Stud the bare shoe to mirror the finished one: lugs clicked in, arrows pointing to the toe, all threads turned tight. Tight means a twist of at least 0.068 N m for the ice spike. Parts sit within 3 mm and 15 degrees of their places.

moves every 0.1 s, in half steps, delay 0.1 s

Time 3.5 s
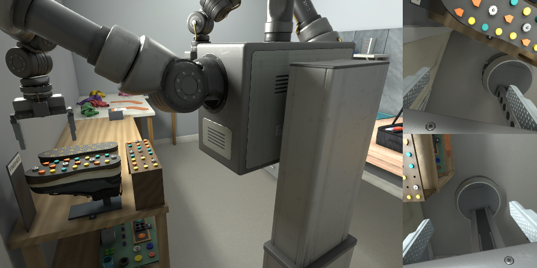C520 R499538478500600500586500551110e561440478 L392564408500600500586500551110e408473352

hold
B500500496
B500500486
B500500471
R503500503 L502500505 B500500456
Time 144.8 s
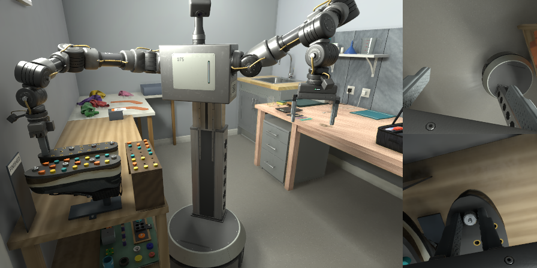C520 R349596465500600500465500594024e361512522 L592564449500600500406500533110e625473496

R505474504500494500496
R515480511500478500500e491478516
R532490518500458500500e489470521
R552496531500430500500e481468533
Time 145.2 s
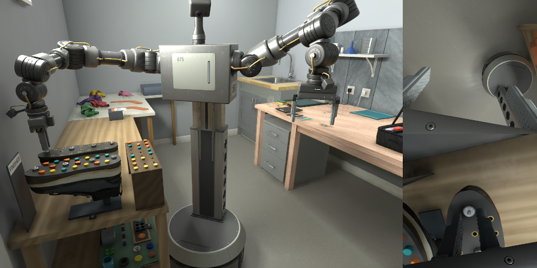C520 R351591465500600500459500591020e360508524 L592564449500600500406500533110e625473496

R570498541500410500500e481472533
R578498546500398500500e485474530
R578500546500396500500
R578500546500396500500
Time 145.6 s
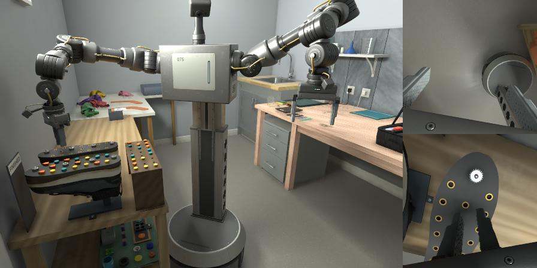C520 R363591473500600500416500554020e356502530 L592564449500600500406500533110e625473496

R579500545501396498500
R579500545503396499500e504482502
R579502545500396500500e508480497
R581506545500398500500
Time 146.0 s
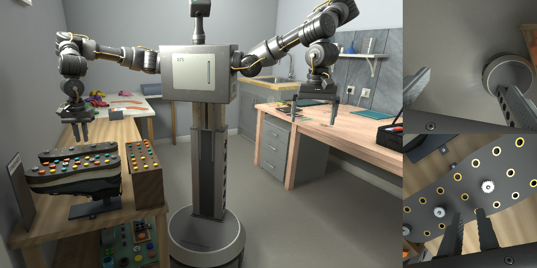C520 R379591482500600500401500483020e355499533 L592564449500600500406500533110e625473496

R580512547500396500500
R581514545501396498500
R577516544503396499500
R577518544502396501500
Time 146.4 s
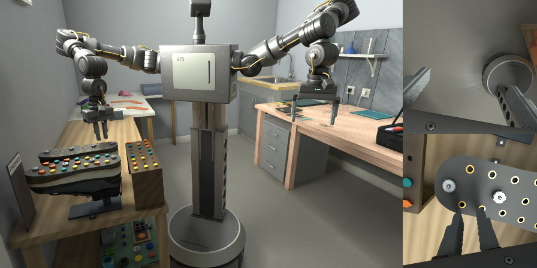C520 R396593491500600499438500422020e357497531 L592564449500600500406500533110e625473496

R579518545500398500500
R575516543500404500500
R566512539500414500500
R545508526501440498500
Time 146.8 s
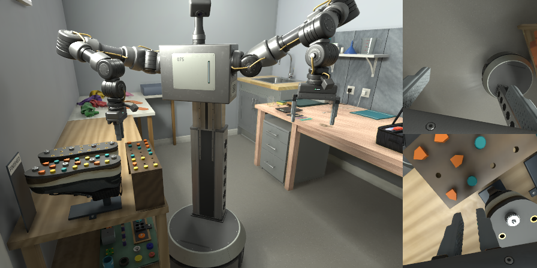C520 R411596500500600500505500400020e363499523 L592564449500600500406500533110e625473496

R524506515501466498500
R508502506
R501500503500496500500
R500500500
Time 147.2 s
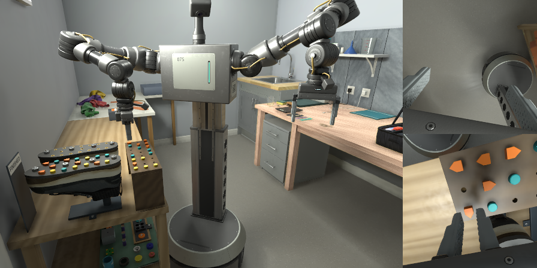C520 R418598504500600500534500406020e366500519 L592564449500600500406500533110e625473496

hold
hold
R500510500
R499522502e502512494
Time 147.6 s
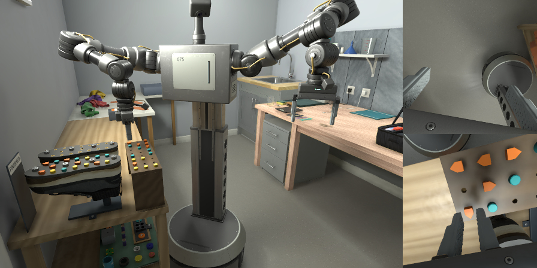C520 R418598504500600500535500406020e366500519 L592564449500600500406500533110e625473496

R499526502
R498522499
R500514500
R500510500500498500480
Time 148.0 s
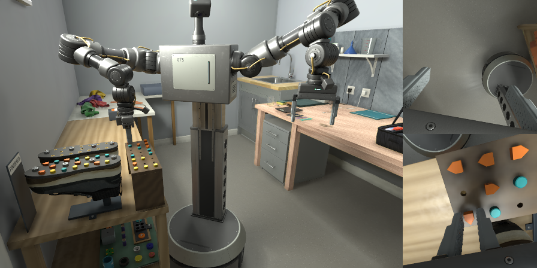C520 R417603504500600500535500406020e366503518 L592564449500600500406500533110e625473497

hold
R500502500500500500500
hold
R500498500
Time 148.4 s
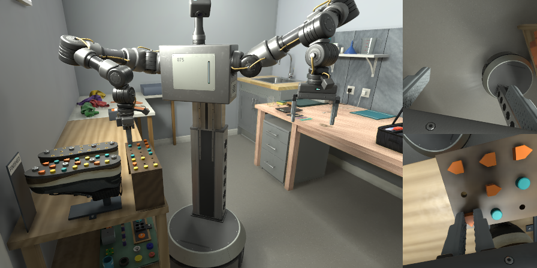C520 R418603504500600500535500406012e366504517 L592564449500600500406500533110e625473497

R498488499
R493472497
R475452487
R452438480
R422444464
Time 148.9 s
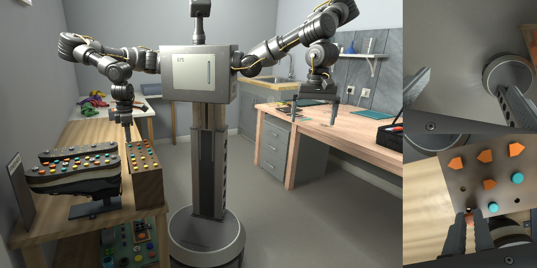C520 R416598503500600500535500406012e365500520 L592564449500600500406500533110e625473497

R400462455e460476563
R385482449
R384494446
R384500446
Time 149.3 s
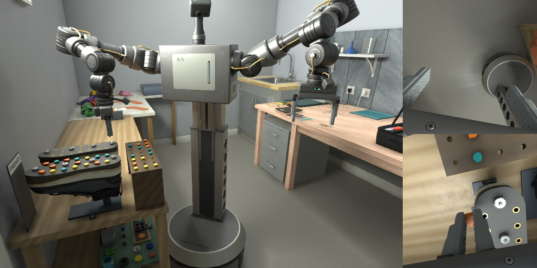C520 R397590495501600500535500406012e357495533 L592564449500600500406500533110e625473497

R384502446499502502500
R384502446
R386502447e504504491
R392502452e510502481
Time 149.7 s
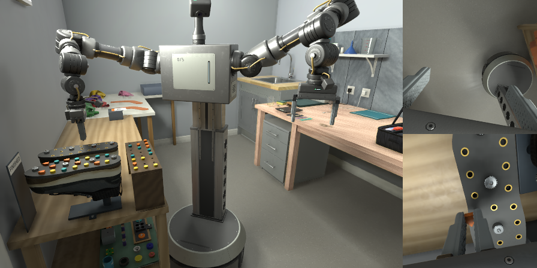C520 R374590484501600500534500406012e353498537 L592564449500600500406500533110e625473497

R404502455
R435502468
R465502481
R485500494
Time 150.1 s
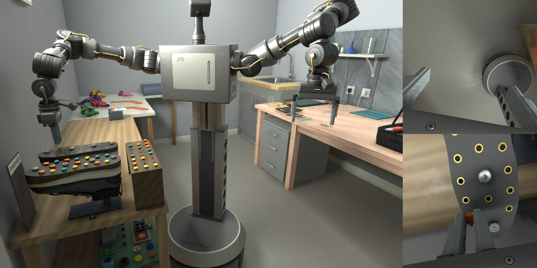C520 R355590475501600500534500406012e356499533 L592564449500600500406500533110e625473496

R496500498
hold
hold
hold
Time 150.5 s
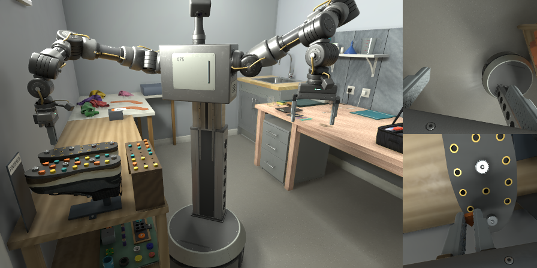C520 R353590474500600500534500406012e356499532 L592564449500600500406500533110e625473496

hold
R502510501500498500500
R502518501500496500500
R500524500
R500520500
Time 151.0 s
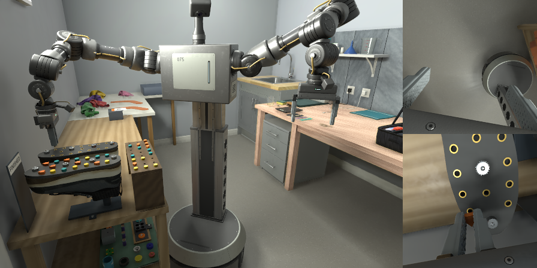C520 R353592474500600500535500407012e356500532 L592564449500600500406500533110e625473496

R500516500e496518498
R500512500e496518500
Re494516504
hold
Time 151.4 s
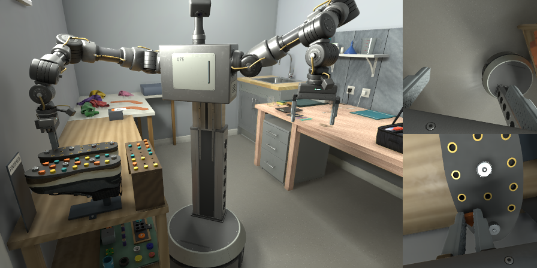C520 R353596474500600500536500407012e355503531 L592564449500600500406500533110e625473496

hold
hold
R500522500
R500542500
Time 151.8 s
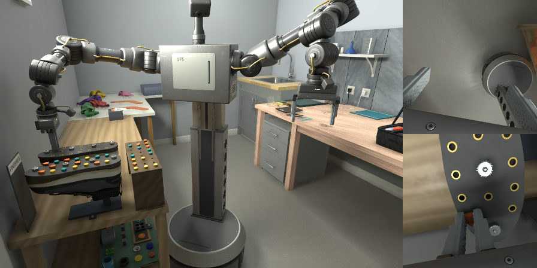C520 R353596474500600500536500407012e355504531 L592564449500600500406500533110e625473496

R500542500
R499538502
R499516502
R499498502
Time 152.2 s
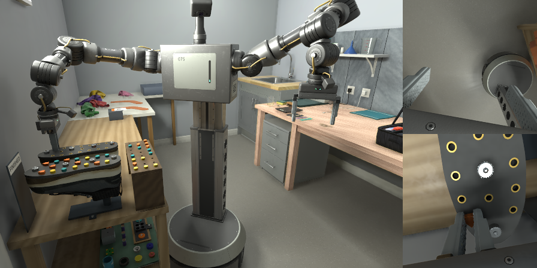C520 R353597474499600499536499407012e355505531 L593564449500600500406500533110e625473496

R499494502
hold
hold
R500492500
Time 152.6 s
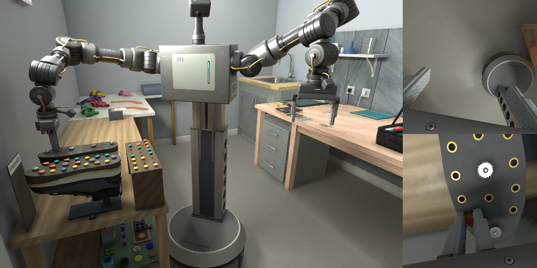C520 R353597474500600500536500407012e355505531 L592564449500600500406500533110e625473496

hold
R500494500500500500510
R500494500500500500504
hold
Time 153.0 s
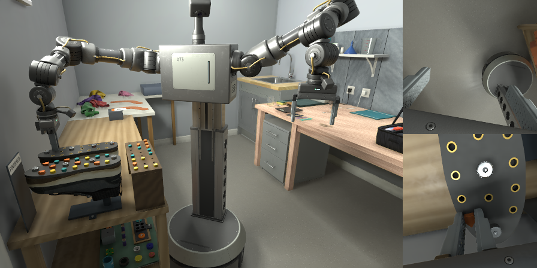C520 R353596474500600500536500407021e355505531 L592564449500600500406500533110e625473497

hold
R500496500
R500486500
R507478503500494500504
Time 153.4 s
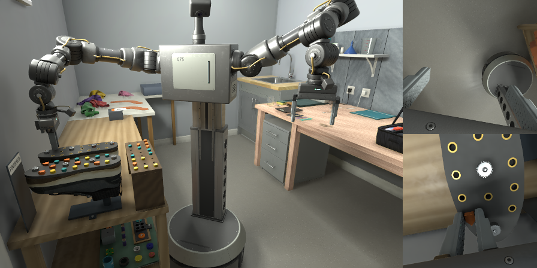C520 R353595474500600500536500407016e355504531 L592564449500600500406500533110e625473496

R522476509500486500500
R549482517500472500500
R580490526500454500500e499476513
R605498534500438500500
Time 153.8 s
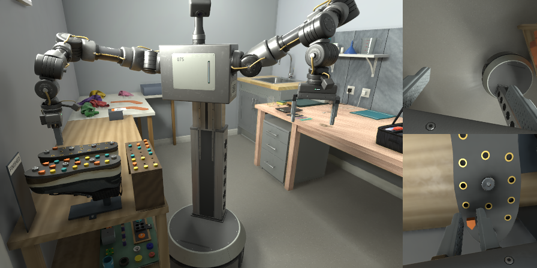C520 R360591476500600500548500412020e355501533 L592564449500600500406500533110e625473496

R615500536500432500500
R619500538500430500500
R621500538500428500500
R620500540501428498500
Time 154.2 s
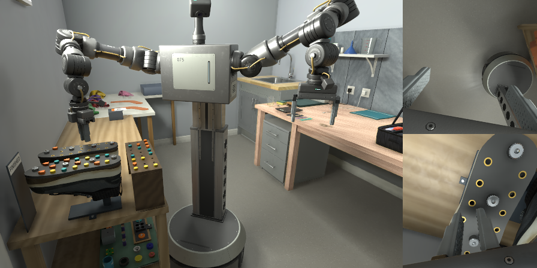C520 R383591484499600499583500445020e356498533 L592564449500600500406500533110e625473497

R619500538501430498500e534482460
R619504538501430498500
R619508538500430500500
R614518538503434499500
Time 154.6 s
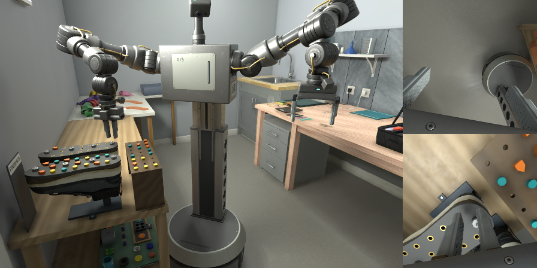C520 R407591492500600499600500491020e362494526 L592564449500600500406500533110e625473496

R607528535503438499500
R582530526501452498500
R553524518501468498500
R525514508500484500500
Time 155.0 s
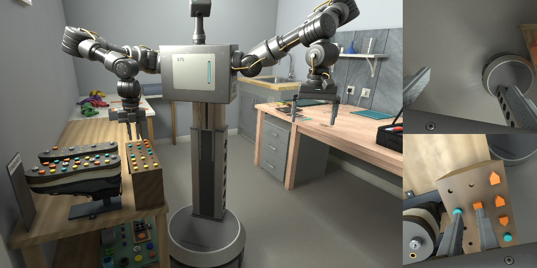C520 R426596498500600500595500531020e374497512 L592564449500600500406500533110e625473496

R507506503
hold
hold
R500500500
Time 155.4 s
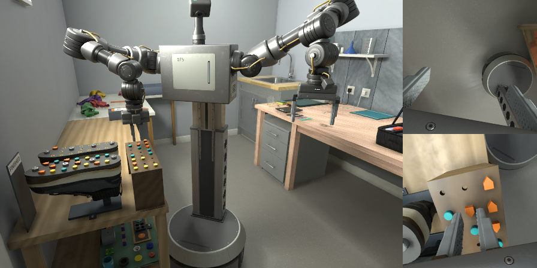C520 R428598499500600500594500535020e377498510 L592564449500600500406500533110e625473496

R500502500
R500512500501498498500
R499522502501496498500e497512497
R499524502
R500520500
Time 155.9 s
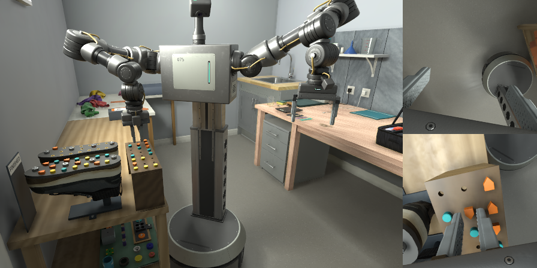C520 R428600499501600500593499536020e377500509 L592564449500600500406500533110e625473497

R500516500
R500510500497500501480
hold
R500502500500500500500
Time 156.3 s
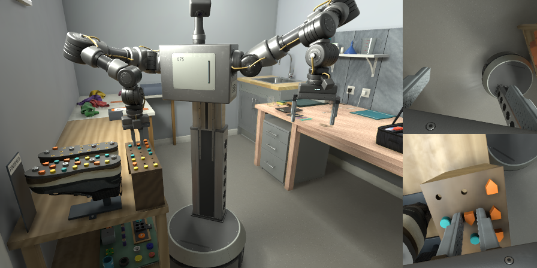C520 R428603499500600500593500536020e377502508 L592564449500600500406500533110e625473496

R500500500
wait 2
R500498500
R497488501
R494472498500504500500
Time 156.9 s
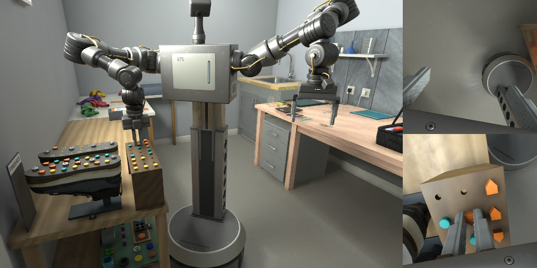C520 R428603499500600500593500536012e377502508 L592564449500600500406500533110e625473496

R477450488500514500500
R456436477500528500500
R427442462500546500500
R406460451500560500500
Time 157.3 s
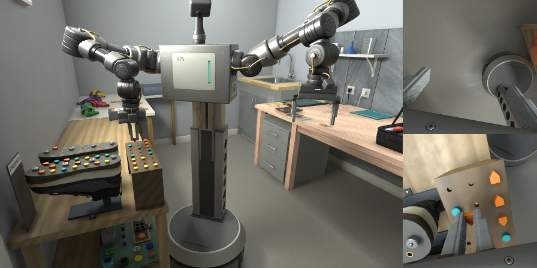C520 R424594496500600500596500527012e373496513 L592564449500600500406500533110e625473496

R395482444500568500500e455492550
R393496441500568500500
R395502440500568500500
R397502441499568502500
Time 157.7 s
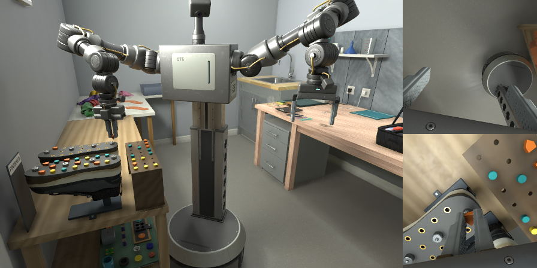C520 R404589485501600500598499482012e364493524 L592564449500600500406500533110e625473496

R394502442499570502500
R393502441499570502500
R393504441500568500500
R394504442499568502500
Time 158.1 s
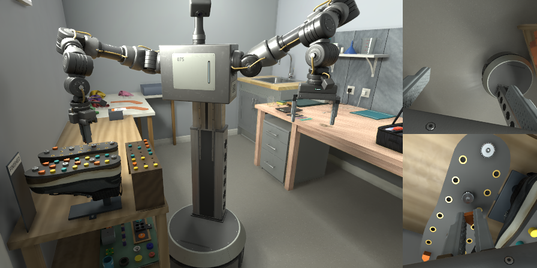C520 R382590474501600500578499438012e361497526 L592564449500600500406500533110e625473496

R402502445499564502500
R415502450499556502500
R441500464499540502500
R467502481499522502500
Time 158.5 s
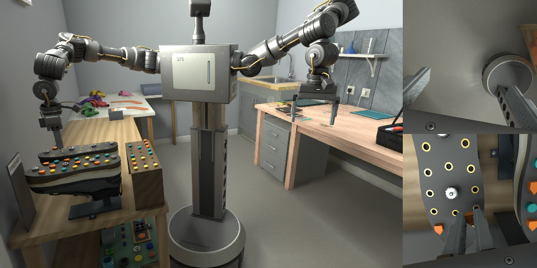C520 R362590462501600500544499410012e363502521 L592564449500600500406500533110e625473496

R489500491499508502500
hold
hold
hold
